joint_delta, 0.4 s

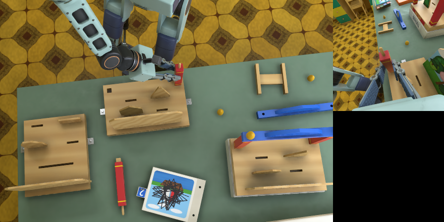R joints 9 42 26 133 46 33 27, 251 245 136, -37 57 -73, 85 53 -1, 25. Torso joints 386. Camera 634 395 1194, -23 -10 -97, -42 91 0

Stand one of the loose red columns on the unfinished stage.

R502505500499501496495475
